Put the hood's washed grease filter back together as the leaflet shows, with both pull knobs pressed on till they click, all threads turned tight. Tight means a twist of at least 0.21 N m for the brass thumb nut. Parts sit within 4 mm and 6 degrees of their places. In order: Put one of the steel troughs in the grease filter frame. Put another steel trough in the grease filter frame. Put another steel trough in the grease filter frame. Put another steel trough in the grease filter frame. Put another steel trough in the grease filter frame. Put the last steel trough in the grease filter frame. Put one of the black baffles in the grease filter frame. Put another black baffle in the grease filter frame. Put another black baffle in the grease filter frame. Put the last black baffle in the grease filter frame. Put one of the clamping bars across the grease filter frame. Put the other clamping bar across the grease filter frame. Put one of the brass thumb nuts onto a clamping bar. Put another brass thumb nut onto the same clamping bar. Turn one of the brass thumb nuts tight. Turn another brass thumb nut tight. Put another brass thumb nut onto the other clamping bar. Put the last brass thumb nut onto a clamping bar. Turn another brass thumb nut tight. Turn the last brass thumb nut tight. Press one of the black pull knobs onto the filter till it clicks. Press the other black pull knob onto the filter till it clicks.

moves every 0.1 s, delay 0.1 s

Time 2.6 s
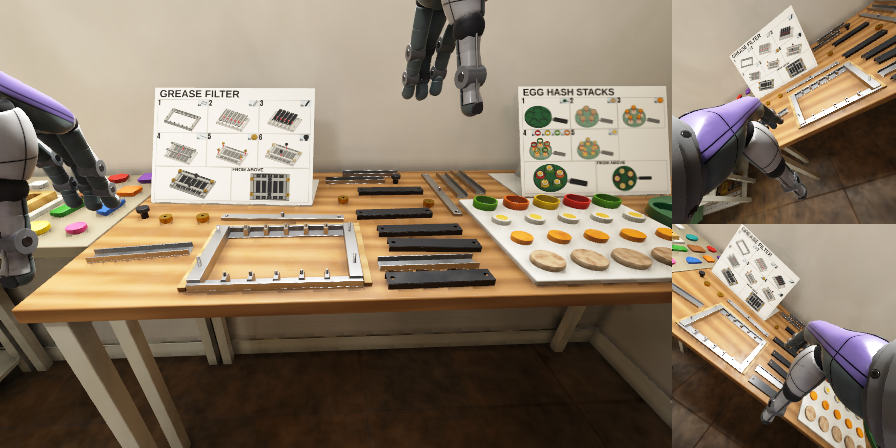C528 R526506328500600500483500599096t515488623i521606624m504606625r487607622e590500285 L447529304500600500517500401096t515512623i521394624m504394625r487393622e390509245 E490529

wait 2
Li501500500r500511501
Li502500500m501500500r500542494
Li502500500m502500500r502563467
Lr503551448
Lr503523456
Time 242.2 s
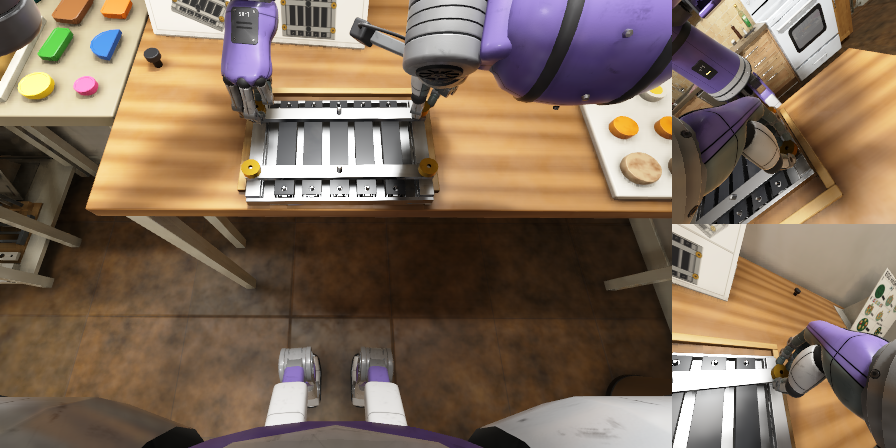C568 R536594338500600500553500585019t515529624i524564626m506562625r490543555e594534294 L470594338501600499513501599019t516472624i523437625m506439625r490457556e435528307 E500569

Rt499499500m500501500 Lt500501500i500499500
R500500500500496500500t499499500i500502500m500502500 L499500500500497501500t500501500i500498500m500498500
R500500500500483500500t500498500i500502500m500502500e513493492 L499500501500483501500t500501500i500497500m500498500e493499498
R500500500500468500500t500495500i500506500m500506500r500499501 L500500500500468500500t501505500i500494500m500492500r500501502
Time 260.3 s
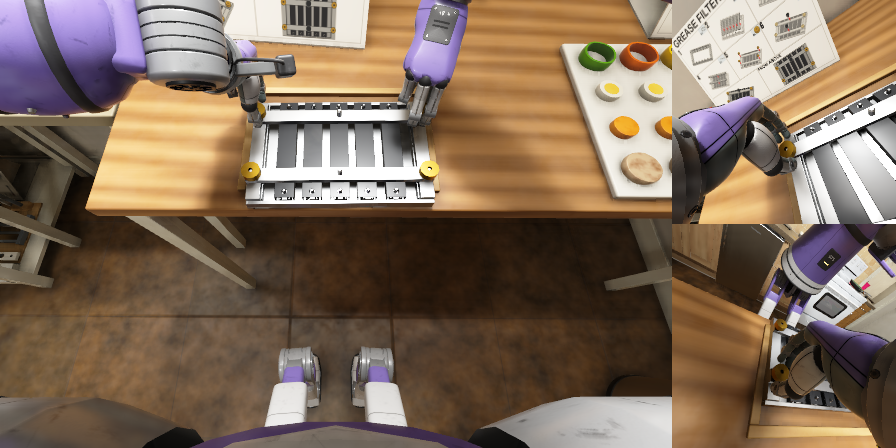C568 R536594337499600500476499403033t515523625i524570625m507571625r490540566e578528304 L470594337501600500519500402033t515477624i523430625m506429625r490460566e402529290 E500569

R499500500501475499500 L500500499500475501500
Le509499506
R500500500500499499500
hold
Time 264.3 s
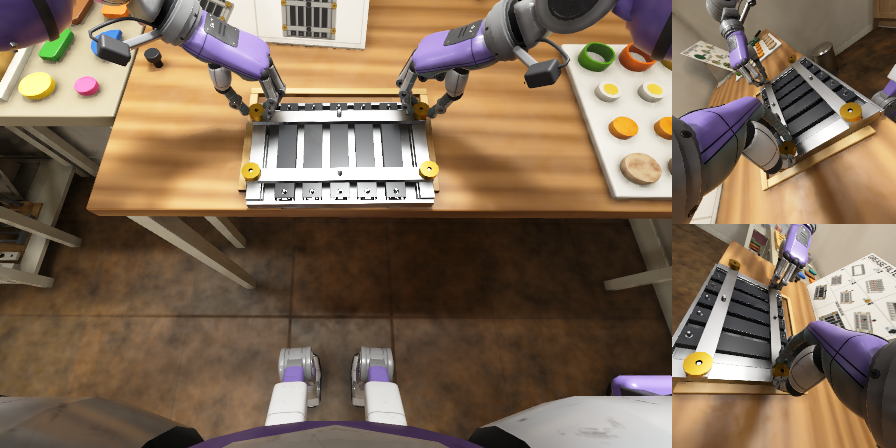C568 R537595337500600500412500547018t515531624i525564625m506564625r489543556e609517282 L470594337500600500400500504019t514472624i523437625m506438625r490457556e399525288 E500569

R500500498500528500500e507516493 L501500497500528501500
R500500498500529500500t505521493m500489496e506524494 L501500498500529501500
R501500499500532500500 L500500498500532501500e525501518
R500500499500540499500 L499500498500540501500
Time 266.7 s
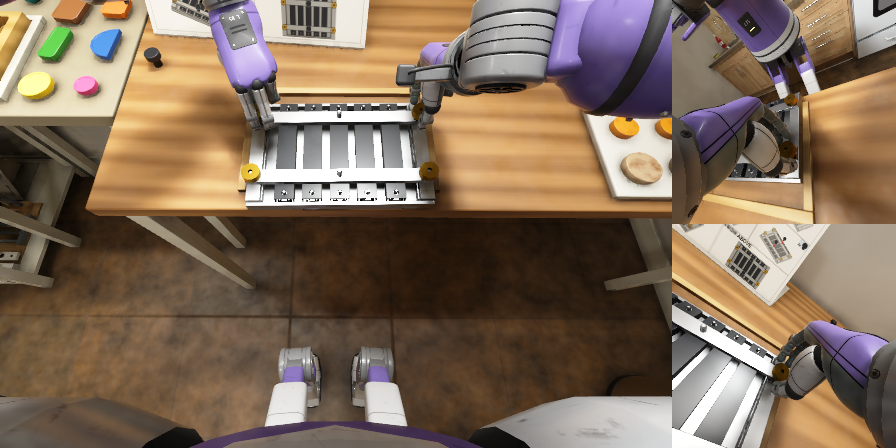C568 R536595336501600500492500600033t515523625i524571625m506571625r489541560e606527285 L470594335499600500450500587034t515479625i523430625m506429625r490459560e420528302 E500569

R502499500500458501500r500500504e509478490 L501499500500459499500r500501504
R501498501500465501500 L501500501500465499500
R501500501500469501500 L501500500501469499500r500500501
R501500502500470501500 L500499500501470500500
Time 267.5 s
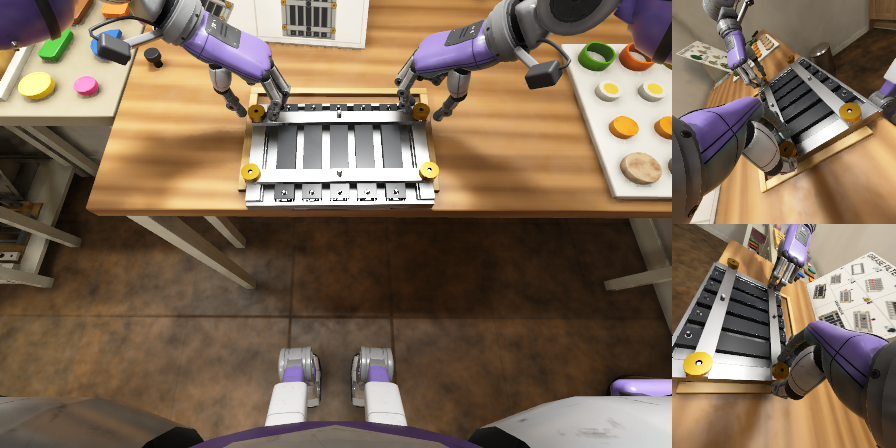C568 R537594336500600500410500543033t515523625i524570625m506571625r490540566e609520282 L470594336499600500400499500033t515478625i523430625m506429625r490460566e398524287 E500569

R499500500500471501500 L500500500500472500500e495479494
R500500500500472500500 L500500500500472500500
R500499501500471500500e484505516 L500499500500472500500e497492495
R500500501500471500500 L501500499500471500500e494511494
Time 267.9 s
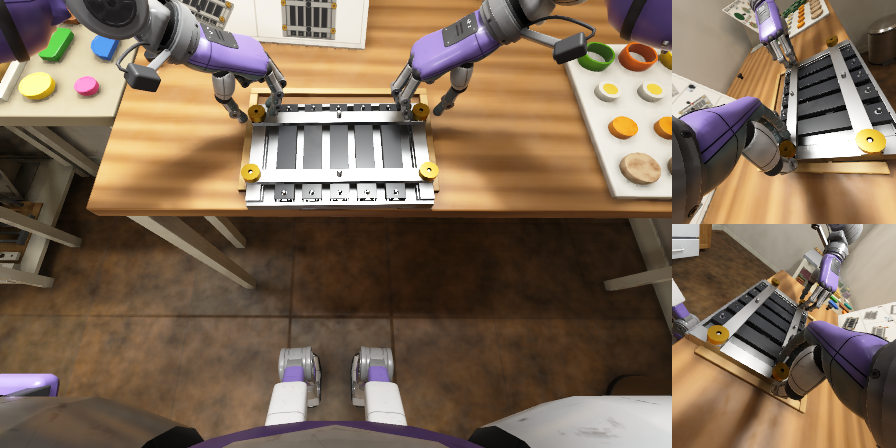C568 R537595337500600500400500495033t515523625i524570625m506571625r490540566e605526286 L470595336500600500412500453033t515478625i523430625m506429625r490460566e396516284 E500569

R499500501500471500500 L500501500500470500500e493523493
R499500500500470499500 L499499502500469500500
R500501500500463499500 L499500502500463500500
R500501501500455499500e462502524 L500500501501454500500
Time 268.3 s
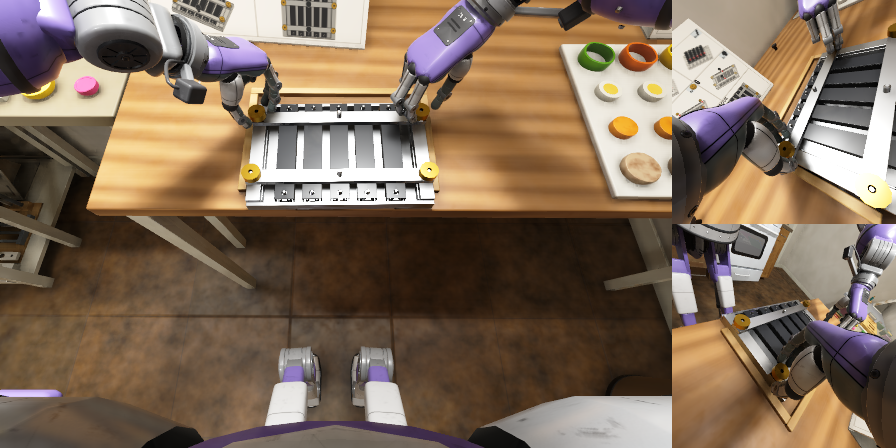C568 R537594337500600500412500453033t515523625i524570625m506571625r490540566e596527294 L470595336500600499440499420033t515478625i523430625m506429625r490460566e393523282 E500569

R499501501500450500500 L499500501501449500500
R498500501501449499500e459498520 L499499501501449500500
R498500500501452499500 L500500501500451501500
R500499500500458499500 L500500500500457501500
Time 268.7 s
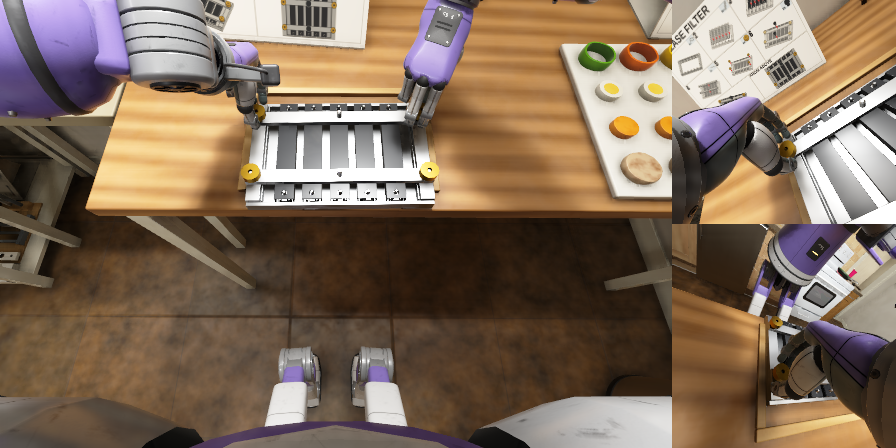C568 R536594337499600500465500406033t515523625i524570625m506571625r490540566e580528303 L470594336501600500508500400033t515478625i523430625m506429625r490460566e401529289 E500569

R500500500500474499500 L500500499500474501500
hold
L500501499499498501500
L500501500e502496502
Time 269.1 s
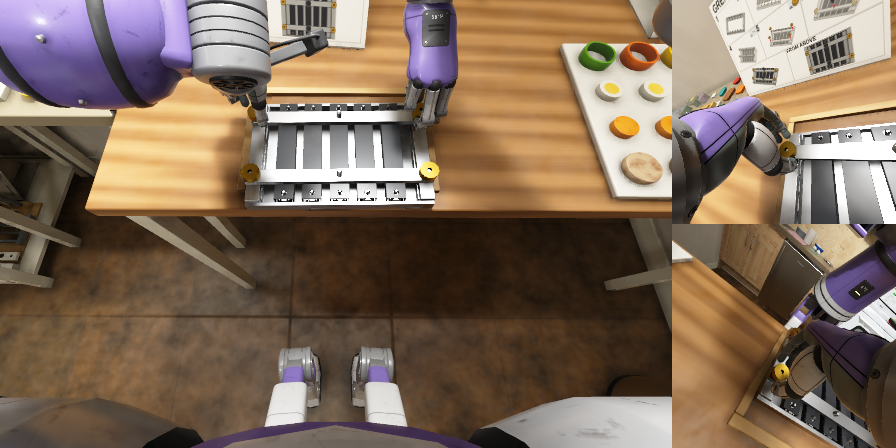C568 R536594337500600500506500400033t515523625i524570625m506571625r490540566e572527306 L470594336500600501548500412033t515478625i523430625m506429625r490460566e409533295 E500569

hold
hold
Rt500502500i500499500m501498500 Lt500498500i500501500m501502500
Rt500506500i500495500m501495500 Lt500494500i500505500m500505500
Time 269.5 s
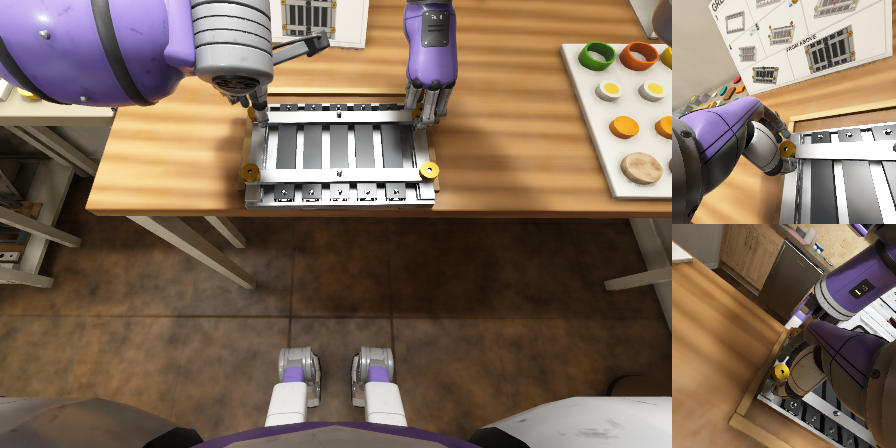C568 R536594337500600500506500400033t515523625i524570625m506571625r490540566e572527306 L470594336500600500548500412033t515477625i523430625m506429625r490460566e410532296 E500569

Rm500495500 Lm500505500
Rt500505500i500495500m500495500 Lt500495500i500505500m500505500
Rt500505500i500495500m500495500 Lt500500499i500505500m500505500
Rt499500500i500501500m500494500 Li500505500m500505500
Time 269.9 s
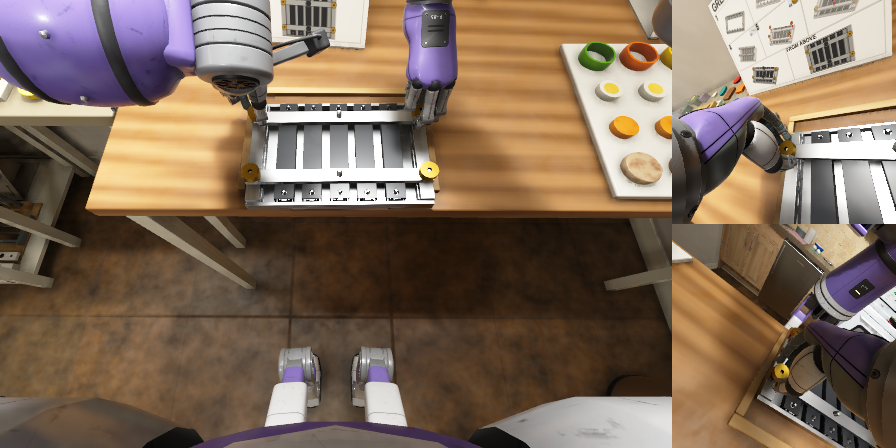C568 R536594337500600500506500400023t515528625i524566626m506566626r490540566e572527306 L470594336500600500548500412023t515473625i523435625m506435625r490460566e410532296 E500569

Rt500507498i499497499m500497498 Lt500499500i500501500m500501500
Rt501516495i499492498m499494497r500501498 Lt501490498i500503498m500503498
Rt502520493i499489497m499492495r500500497 Lt502481495i499507497m500506496r500500497
Rt502515496i499492498m500493497r500500497 Lt502475492i499511496m500510495
Rt502516495i499491497m500492497r500500497 L500500500500501500500r500500497
R501500500500513500500i498490497r500500497e506498498 L500500500500514500500i498511497r500500497
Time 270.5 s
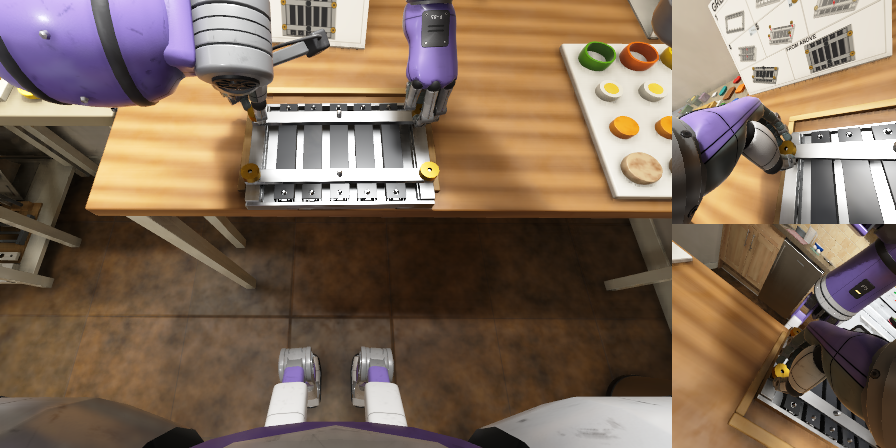C568 R536594337500600500506500400020t515530624i524565625m506564625r490540563e572527306 L470594336500600500548500412020t515472624i524437625m506437624r490460563e410532296 E500569

R501500500500529500500t502517495r500500497 L501500501500530500500t502478493
R501500500500542500500t503518494m500491497r500501497 L501500500500542500500r500500497
R501500500500548500500t504520493i499489497m500490496r500501497e537501485 L501500500500548500500e468489473
R501500499500551500500t504522493i499488497m499489496 L501500499500551499500r500499497
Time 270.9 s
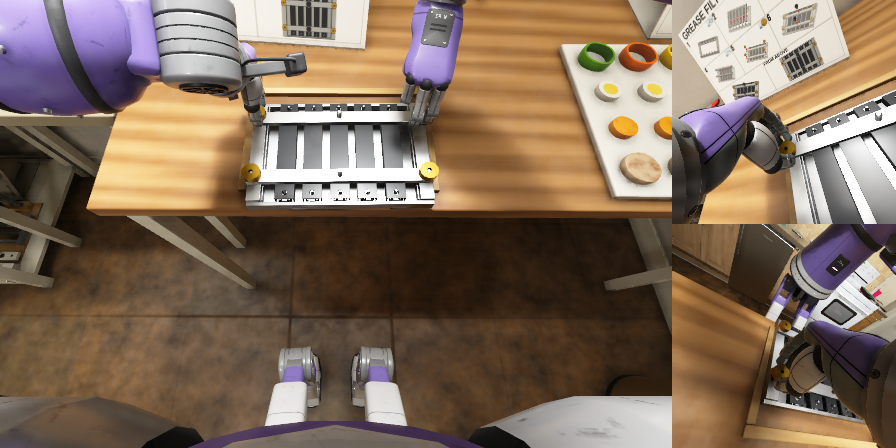C568 R536595337501600500468500405019t514530624i524565625m506564625r490540559e579528304 L470595336500600500511500401019t515471624i524437625m507437625r490460560e402530290 E500569

R501500499500551501500r500501498e543497476 L501500499500551499500e480485479
R501500499500544501500t504522492i498488496 L501500499500544499500e491481490
R501500499500538501500m500490496r500501499 L501500498500537499500t503478492r500499498
R501500499500532501500 L501500498500531500500
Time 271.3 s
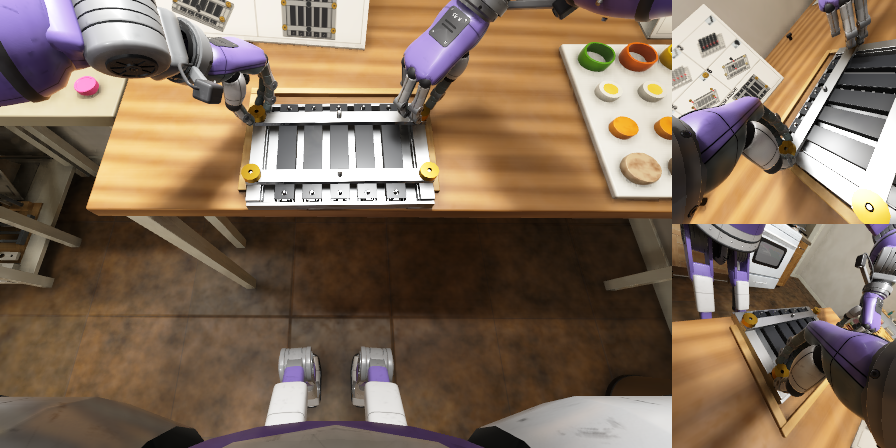C568 R536595337501600500413501451019t514530624i525564626m506563625r490542557e595527295 L470595336500600500442500419019t514471624i524437625m506437625r490459557e393523282 E500569

R501500499500531501500 L501500499500531500500
R501500499501531500500e519491483 L501500499500531500500
R500500499501530500500 L501500499500531500500e506503507
R500500499500530500500e513484487 L501500499500531500500
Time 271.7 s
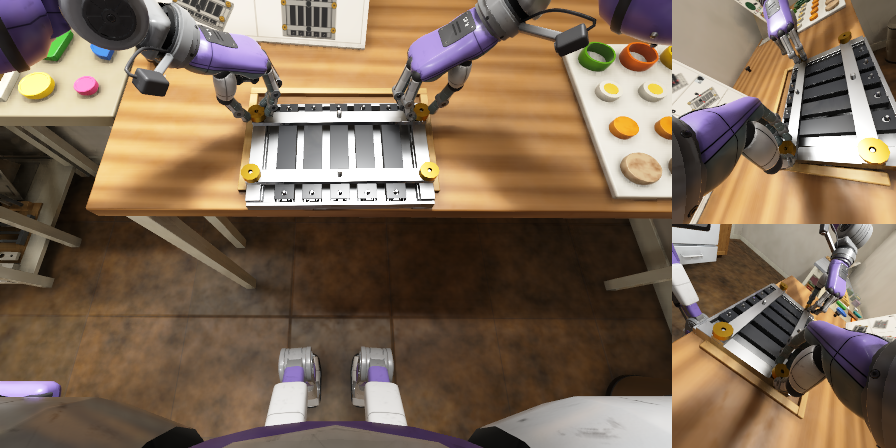C568 R536595336500600500400500497019t514530624i525564625m506563625r490542556e605525287 L470595336500600500411500454019t514471624i524437625m506437625r490458556e394520283 E500569

R501500499500530500500t505522492i497488496r500501499 L501500498500530500500t504478493r499499500
R500500499500529500500 L501500498499529500500
R500500498500529500500 L501500498499529500500
R500500498500528500500e504492494 L501500498500529500500e516506515
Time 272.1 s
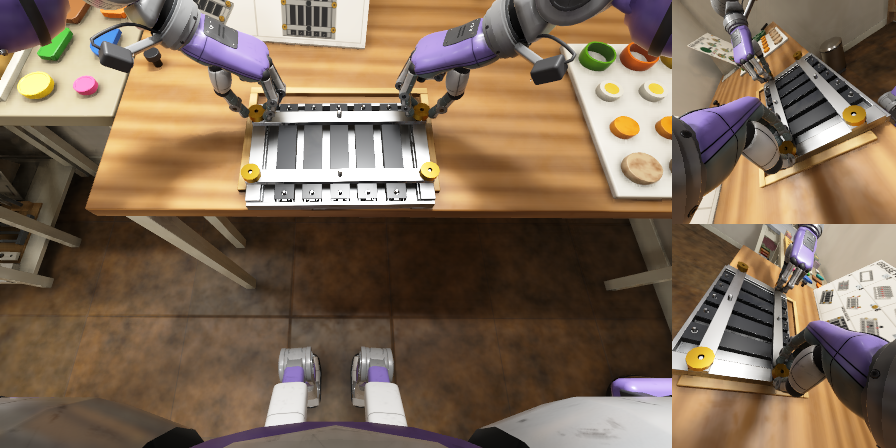C568 R536594336501600500408501540019t515530624i524564625m506563625r490543556e609518282 L470594336500600500400500497019t515471624i524437625m506437625r489457556e398524287 E500569

R499500497500528500500e505509494 L500500498500530500500
R499500498500529500500e507521493 L500500498500530501500
R500500499501530500500 L500500498500530501500
R499500499501537500500 L500500498500536501500
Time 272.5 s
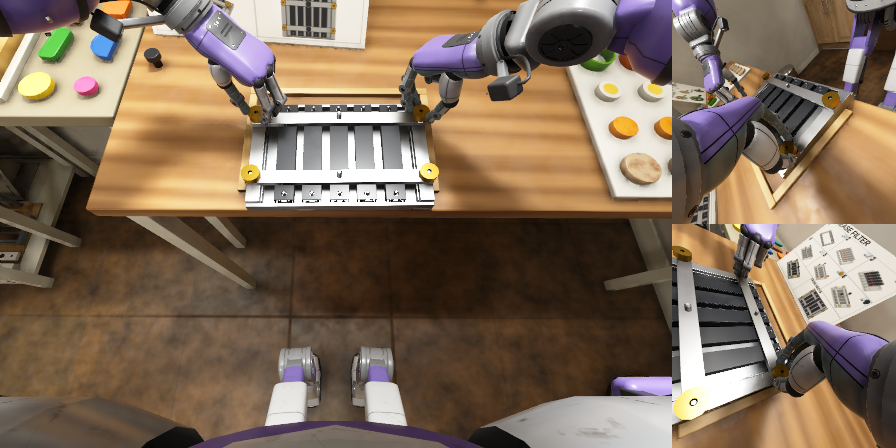C568 R536595336500600499434501575019t515530624i523564625m506563625r490543555e611520280 L470595336501600500408500540019t516472624i524437625m506438624r489457556e405527293 E500569

R499500500500545500500 L499500498500544501500e536502522
R499500500500550500500 L499500499500550501500m499508497
R499500500501550499500e471512529 L499500499500551501500e540499519
R498500501501550499500 L498500499500550501500
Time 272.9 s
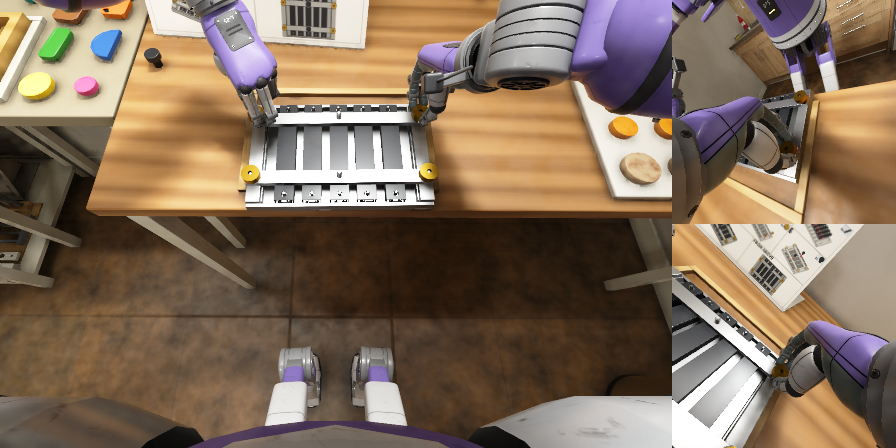C568 R536595336499600499482501598019t515530624i523564625m506563625r490543555e607527284 L470595335501600500441500581019t516472624i524437625m506438624r489457556e419529302 E500569

R498500501500544499500 L498500500500544502500
R499499501500530499500e475506518 L499500500500531502500e520495507
R499499500500514499500 L499500500500514502500
Lt499481494i498510497m501506498
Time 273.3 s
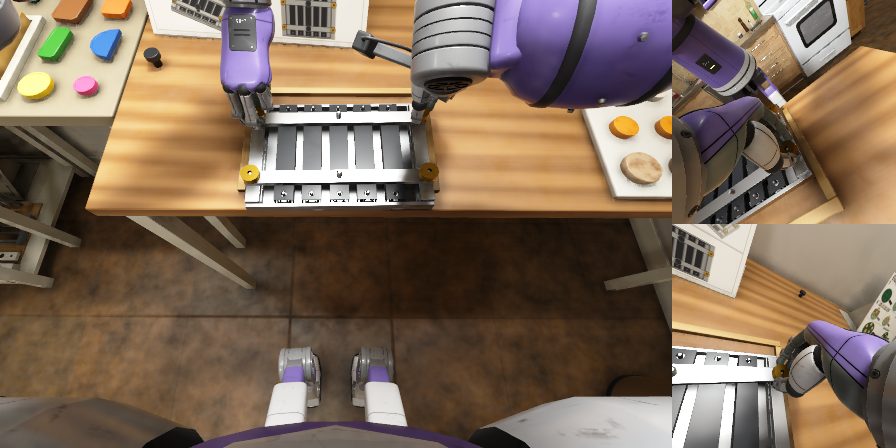C568 R536595336499600500551500586019t514530624i523564625m506563625r490543555e595531294 L470594335501600500509500600019t518471624i524437625m505438625r489457556e432527306 E500569

Lt498485495i499508497m501504498
Rt505522493i498489497m500491497 Lt498483495i499509497
R499500501t503511497i499495498m500496498 L499500500500500500500t500492498i499504499m500503499
R499500501500499500500t500499500i501500500m500500499 Lt502500500i499500500m499501500
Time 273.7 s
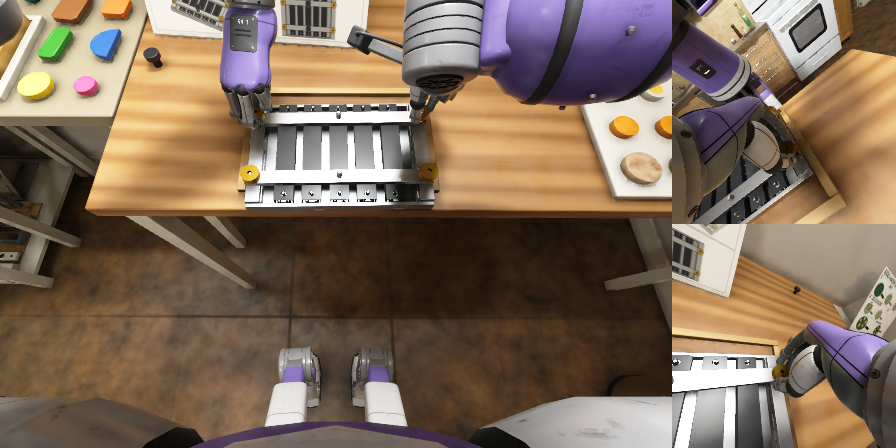C568 R536594336500600500554500584019t515530624i523564625m506563625r490543555e594531295 L470594335500600500512500599019t516472624i524437625m506437625r489457556e432527307 E500569

Ri500501500m500501500 Lt502501500i500499500m499500500
Rt500499500i500502500m500501500 L499500500500499500500t502501500i500498500m500499500
R499500500500489500500t500499500i500502500m500502500 L499500500500489500500t501501500i500498500m500498500
R500500500500473500500t501497500i500503500m500503500 L500500500500473500500t501502500i500497500m500497500
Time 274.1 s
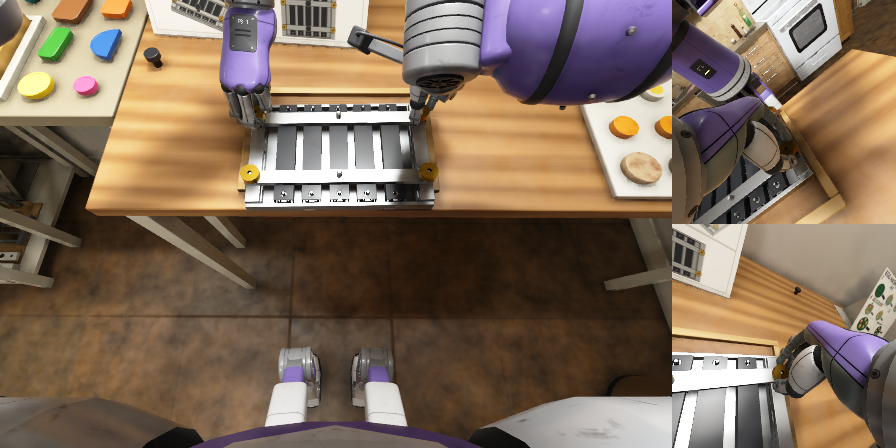C568 R535594336500600500553500585023t514527624i523566625m506565625r490543555e594531295 L470594335500600500512500599023t517474624i524435625m505437625r489457556e432527307 E500569

R501500499500461500500t501495500i500504500m500506500r500498504e529490477 L500500499500461500500t500505500i500495500m500494500r500502504e475502491
R501500499500452500500r500499505 L501500499500453500500t499504500m500494500r501503506
R501500499500449500500t500498500m500503500r500499505 L501500500500449500500t498501500m501496500r501503507
R502500498499449500500i500501500r500499506e523486476 L501500500500449499500r500501506e457499477
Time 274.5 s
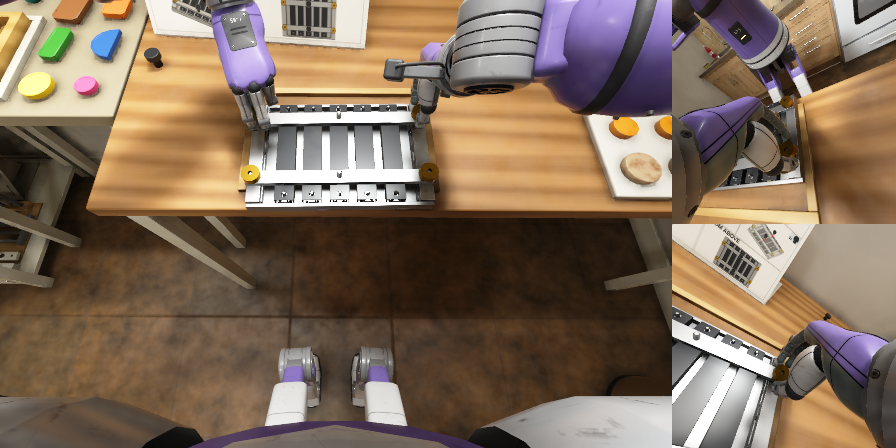C568 R535595336500600500502500600032t515523624i524570625m506570625r490542559e605528287 L470595335499600500459500591032t517478624i524430625m506431625r490459559e423528303 E500569

R501499499499454501500r500499505e514480485 L500500500500454499500r500500504
R501499500500461501500r500499504 L500500500500461499500
R501500501500468501500e501484499 L501499500501468499500r500500501
R502500501500470501500 L501499500501470500500
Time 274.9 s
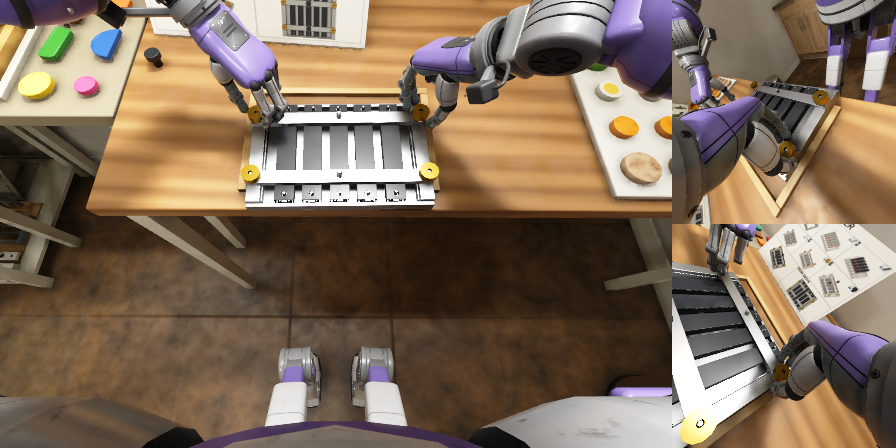C568 R536595335501600500438501578034t515522624i524571625m506571625r490541565e611521280 L470595335500600499411500545033t515477624i524430625m506429625r490460565e407527294 E500569

R501499501500470501500r500500501 L500500500500470500500e481492484
R500500501500470500500 L500500500500470499500
R500500501500470500500e494509508 L500500500500470499500e487487487
R500500500500471500500 L500500500500471500500
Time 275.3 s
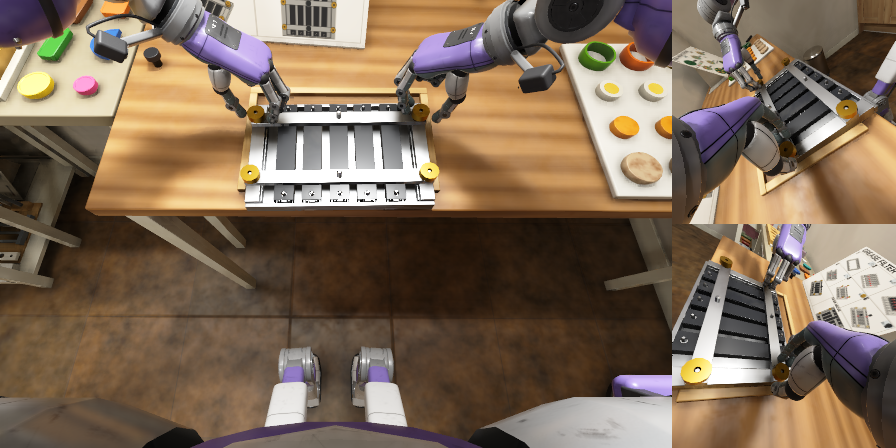C568 R536594336500600500410500543034t515522624i524571625m506571625r490540566e609519281 L470594335500600500400500500033t515477624i524430625m506429625r490460566e398524287 E500569

R500500500500471500500 L500500500500472500500e494481493
R500500500500471500500 L500500500500472500500
R500500500500472501500 L500500500500472500500e499486497
R500500500500471500500 L501500499500472500500e494501494
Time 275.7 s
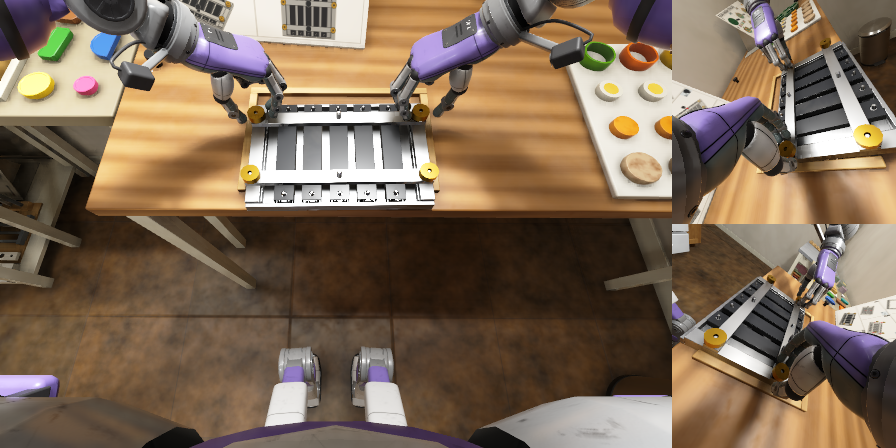C568 R536594336500600500400500501034t515523624i524571625m506571625r490540566e605524286 L470595335499600500409499458033t515477624i524430625m506429625r490460566e395516284 E500569

R500500501500471500500 L501500500500472499500e494517494
R499501500500472499500 L499500501500471500500e494525494
R499499501500468499500 L499499502500467500500
R500502500500460499500e467503522 L499501501500459500500
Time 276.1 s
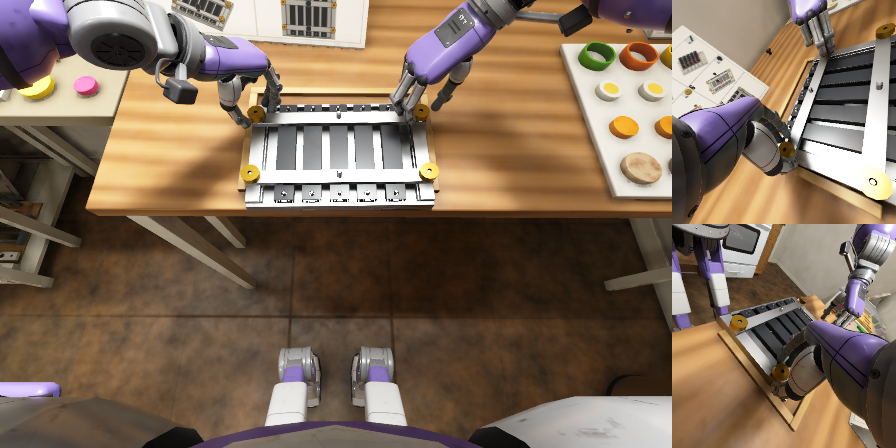C568 R536594336500600500409500458034t515523624i524571625m506571625r490540566e598527293 L470594335500600499435499424033t515477624i524430625m506429625r490460566e393521282 E500569

R500501501500453500500 L500499502501452500500
R500500502500450499500e458499522 L500499502501449500500
R499500501500451499500 L500501501500450501500
R499499501501454499500 L500500500500454501500e533510527
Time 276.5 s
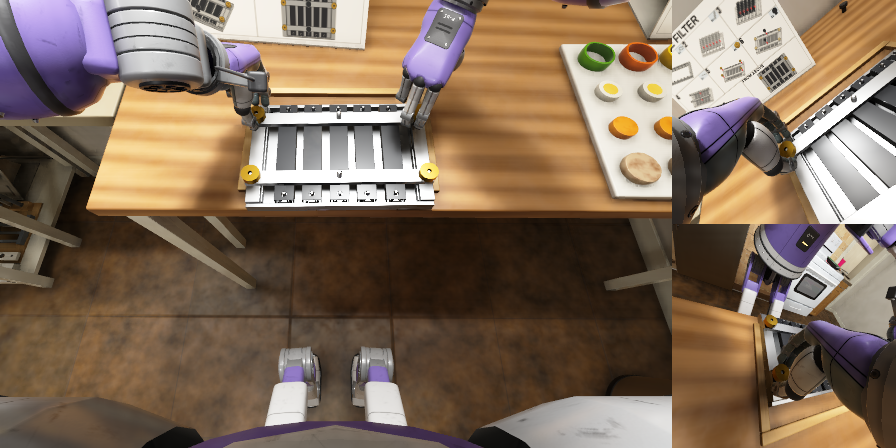C568 R536595336499600500455499411034t515523624i524571625m506571625r490540566e582528302 L470594336501600500497500400033t515477624i524430625m507429625r490460566e399528287 E500569

R500500500501463499500 L500500499500463501500
R500500500500480499500 L500500499500480501500
R500501500500494499500 L500501499
hold
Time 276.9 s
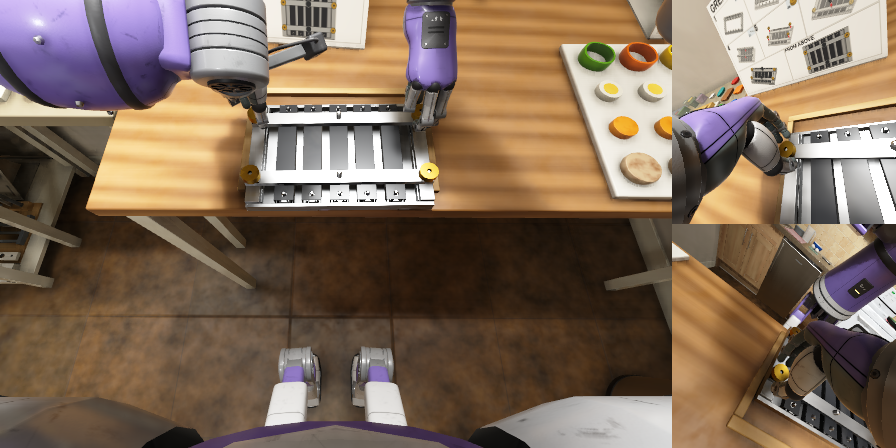C568 R536595336499600500506500400034t515523624i524571625m506571625r490540566e572527306 L470594336501600500548500412033t515477624i524430625m507429625r490460566e409532295 E500569

hold
Rt500504500i500497500m500496500 Lt500496500i500504500m500504500
Rt500505500i500495500m500495500 Lt500495500i500505500m500505500
Li500505500m500505500
